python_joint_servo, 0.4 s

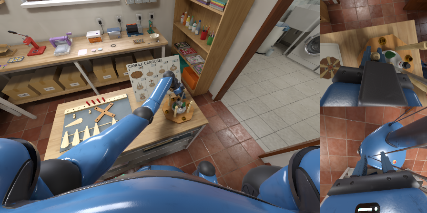R joints 1 -46 132 0 -106 -40, 83 -216 697, -34 1 -94, -58 79 22, 40. L joints -24 51 46 31 -83 -66, 653 -165 871, 0 -57 -82, -100 -1 0, 19. Torso joints 582. Base. Camera 103 2 1498, 58 2 -82, 3 -100 0
right.servo_j([0.025, -0.802, 2.298, -0.001, -1.843, -0.691])
right.gripper.move(0.040)
left.servo_j([-0.417, 0.896, 0.810, 0.549, -1.449, -1.144])
left.gripper.move(0.019)
torso.move(0.582)
base.move(0.000, 0.000, 0.000)

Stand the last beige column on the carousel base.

left.servo_j([-0.417, 0.895, 0.806, 0.550, -1.445, -1.147])
left.gripper.move(0.034)
